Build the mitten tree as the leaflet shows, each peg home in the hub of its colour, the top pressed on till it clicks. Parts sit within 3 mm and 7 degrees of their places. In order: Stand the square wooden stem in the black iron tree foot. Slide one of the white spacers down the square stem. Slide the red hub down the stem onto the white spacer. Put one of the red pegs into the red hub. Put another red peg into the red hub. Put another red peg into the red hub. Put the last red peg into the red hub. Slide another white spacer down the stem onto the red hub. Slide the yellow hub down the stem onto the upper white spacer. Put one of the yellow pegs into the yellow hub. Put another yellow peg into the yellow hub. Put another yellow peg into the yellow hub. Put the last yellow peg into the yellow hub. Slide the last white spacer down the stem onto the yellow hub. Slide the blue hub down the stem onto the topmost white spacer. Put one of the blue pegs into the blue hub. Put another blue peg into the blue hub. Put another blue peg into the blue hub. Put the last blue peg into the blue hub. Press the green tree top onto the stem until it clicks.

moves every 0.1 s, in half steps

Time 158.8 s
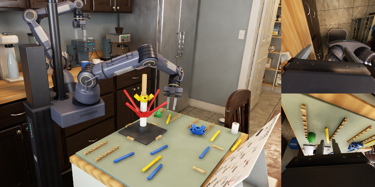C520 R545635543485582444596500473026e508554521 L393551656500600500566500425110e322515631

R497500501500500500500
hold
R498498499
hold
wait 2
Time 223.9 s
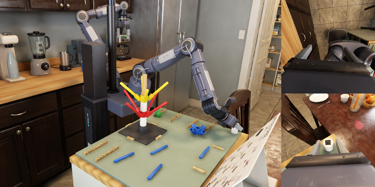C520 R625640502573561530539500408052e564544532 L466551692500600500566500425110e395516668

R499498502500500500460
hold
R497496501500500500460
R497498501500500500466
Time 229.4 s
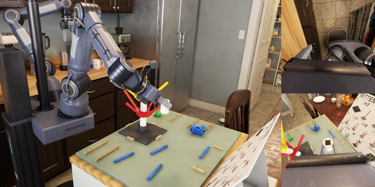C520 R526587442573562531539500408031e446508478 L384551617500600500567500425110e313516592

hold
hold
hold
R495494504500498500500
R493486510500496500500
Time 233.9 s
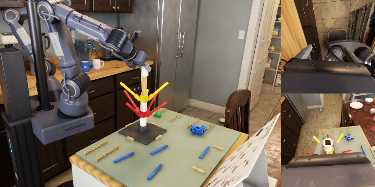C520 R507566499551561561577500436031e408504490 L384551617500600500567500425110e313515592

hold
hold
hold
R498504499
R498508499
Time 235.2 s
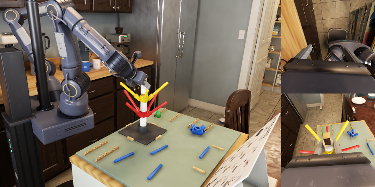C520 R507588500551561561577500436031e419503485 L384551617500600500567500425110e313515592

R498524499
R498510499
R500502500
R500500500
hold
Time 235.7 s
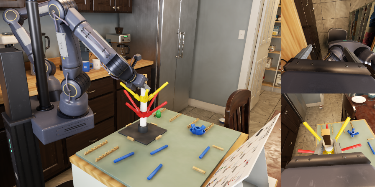C520 R507590500551561561577500436031e421503484 L384551617500600500567500425110e313515592

hold
R500500500500498500514
hold
R500500500500500500500
hold
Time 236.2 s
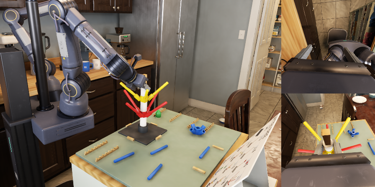C520 R507590500550561561577500437031e422503484 L384551617500600500567500425110e313515592

hold
hold
R496498498
R494494494
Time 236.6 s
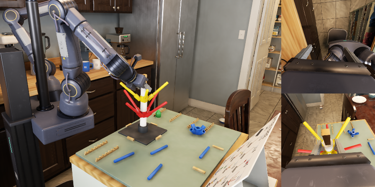C520 R507590500550561561577500436045e421503484 L384551617500600500567500425110e313515592

R490488488
R485480481
R481476476
R476472472
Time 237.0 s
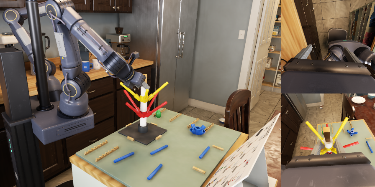C520 R504586496551561561577500436045e418503486 L384551617500600500567500425110e313515592

R477470470499494502500
R481474472495482504500
R491480475490472506500
R503484477487464507500
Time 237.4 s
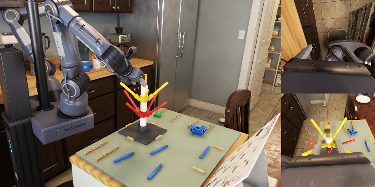C520 R500581490542564564583500445045e417503487 L384551617500600500567500425110e313515592

R511486479487462507500
R517488480487462507500
R520490483487464507500
R524492485486462504500
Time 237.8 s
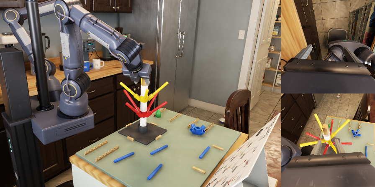C520 R503578486521572566595500469045e429504483 L384551617500600500567500425110e313515592

R525494486487462502500
R526496489487464502500
R526498489487464500500
R527498492487464500500
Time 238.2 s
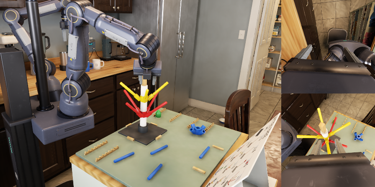C520 R509578483502579562600500496045e441506480 L384551617500600500567500425110e313515592

R529500493488464498495
R528502494488462498500
R530502495488462498500
R529504497490464497500
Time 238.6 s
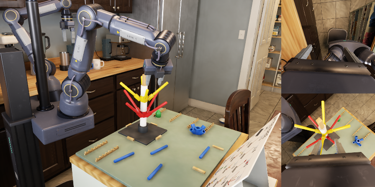C520 R514578482489583554598500520044e452510479 L384551617500600500567500425110e313515592

R529506497491464495500
R530506500491462495500
R530508502491462495500
R530510502491462495500
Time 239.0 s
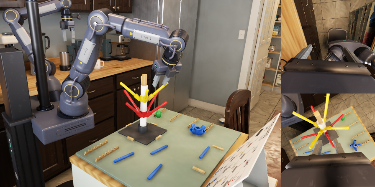C520 R522580481476588542587500549040e462514479 L384551617500600500567500425110e313515592

R528510503492462494500e537522499
R528512506494462494500
R527512505494462494500
R526514507494462494500
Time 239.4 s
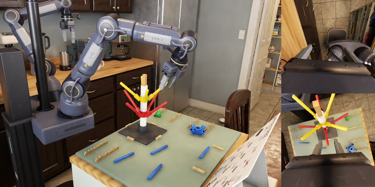C520 R528582482469590530570500571040e470519479 L384551617500600500567500425110e313516592

R525514509497460494500
R525514509498460495500
R525516509497462496500
R526518511497462496500
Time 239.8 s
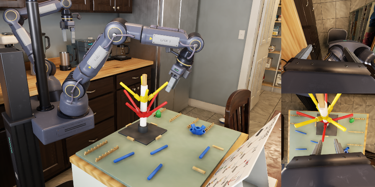C520 R534586484466592519547500588040e476523481 L384551617500600500567500425110e313516592

R523518512497462496500
R521516511498462495500
R521518511500462496500
R521518511501460498500
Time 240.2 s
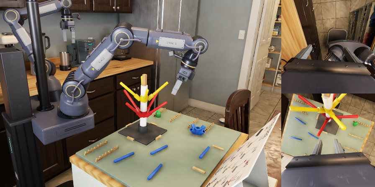C520 R539590487464593508521500598040e482527484 L384551617500600500567500425110e313516592

R521520511500460500500
R520520513498460499500
R520520513498462499500
R519520512500460500500
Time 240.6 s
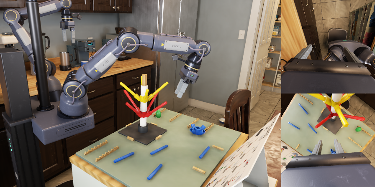C520 R544594489464593497492500600040e487532488 L384551617500600500567500425110e313516592

R517520511502462501500
R519520512499462502500
R518522514499460502500
R516520513499460502500
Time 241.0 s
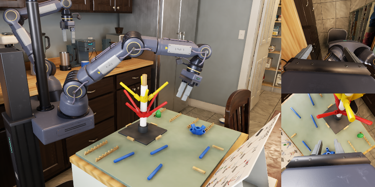C520 R548599492465593487464500593040e491537492 L384551617500600500567500425110e313516592

R517520511498460504500
R517522511498462504500
R517522511496462503500
R517522511496462503500
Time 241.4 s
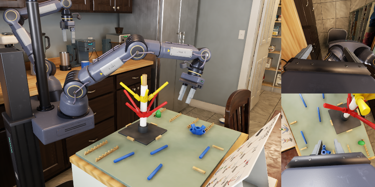C520 R552604494468591476439500580040e494540496 L384551617500600500567500425110e313516592

R517522511495460504500
R517522511495460504500
R515522510494462503500
R515522510494462503500
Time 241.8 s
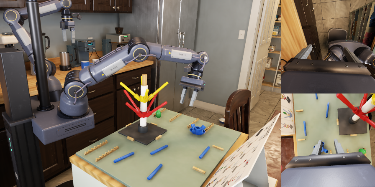C520 R556609497473589464419500559040e497543501 L384551617500600500567500425110e313516592

R515524510494462503500
R516524508494462503500
R516522508492462503500
R518524509492462503500
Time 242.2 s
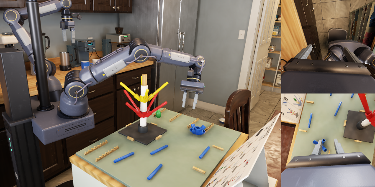C520 R560614499482586453406500534040e497545504 L384551617500600500567500425110e313516592

R513518509495470502500
hold
hold
hold
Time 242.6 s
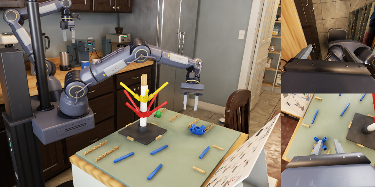C520 R562617500488585449402499521040e497545506 L384551617500600500567500425110e313516592

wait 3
R496498498
hold
R496498498
hold
hold
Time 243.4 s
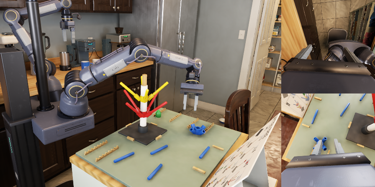C520 R562617500488585449402499522040e497545506 L384551617500600500567500425110e313516592

R504508505496484500500
R512518507493468501500e498498504
R515524510491462500500e498498504
R516524508491462500500
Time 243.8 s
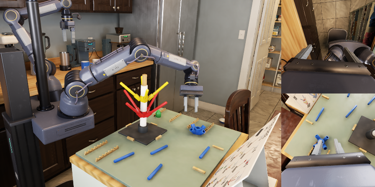C520 R564620501497583444400500504040e497545506 L384551617500600500567500425110e313516592

R516524508489460499500
R517524507490462497500
R515526506490462497500
R515526506490462497500
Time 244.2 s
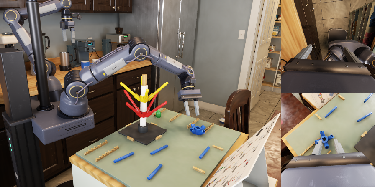C520 R568626502515578439403500476040e496544508 L384551617500600500567500425110e313516592

R511522506493466496500
R509520505495472497500
R504514502496480498500
R502508501496486498500
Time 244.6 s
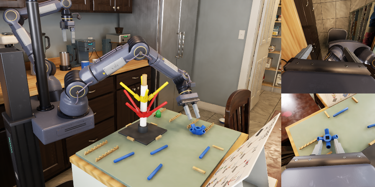C520 R570630503528575440410499456040e496543508 L384551617500600500567500425110e313516592

R500502500
R498500499
hold
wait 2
R498502499
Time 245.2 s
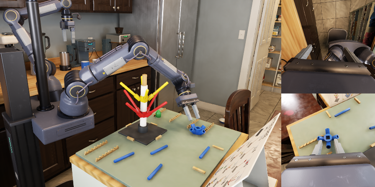C520 R570631503531574441411500454040e496542508 L384551617500600500567500425110e313516592

R498508499
R498518499
R499526497501500498500
R501532498
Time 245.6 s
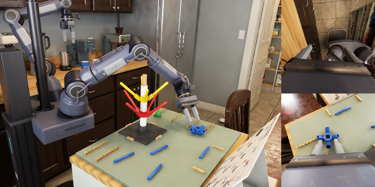C520 R571635503531574441411500454040e497544509 L384551617500600500567500425110e313516592

R500534500
R497532501
R496526500
R498516499
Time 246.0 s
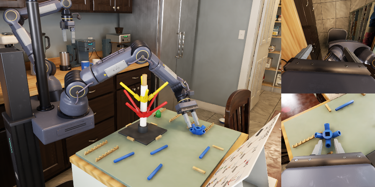C520 R571642503531574441411500454040e499548510 L384551617500600500567500425110e313516592

R498508499
R498502499
hold
R498498499500500500460
hold
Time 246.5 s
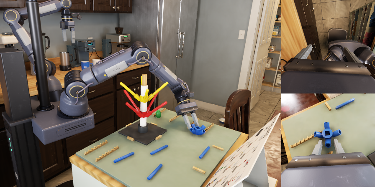C520 R571643503531574441411500454040e499549511 L384551617500600500567500425110e313516592

hold
hold
hold
hold
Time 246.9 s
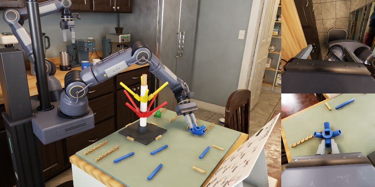C520 R571643503531574441411500454019e499549511 L384551617500600500567500425110e313516592

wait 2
R498492499
R498484499
R498474499
R496464503
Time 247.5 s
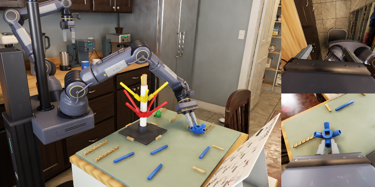C520 R571641503531574441411500454019e498547510 L384551617500600500567500425110e313516592

R491446509500498500500
R483428516500496500500
R468414526500494500500e465442486
R454410535500492500500
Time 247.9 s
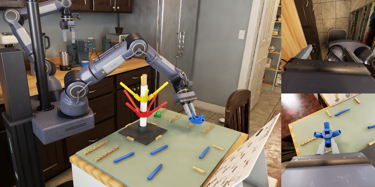C520 R567627507533575442413500451019e493538508 L384551617500600500567500425110e313516592

R444410538500490500500
R434414540500490500500
R429420535500492500500
R425420531500492500500
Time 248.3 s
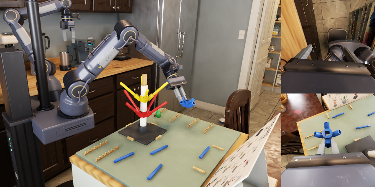C520 R556611514537575444416501446019e481524505 L384551617500600500567500425110e313515592

R420424523499490502500
R416428521499490502500
R412428517500490500500
R410430511502490501500
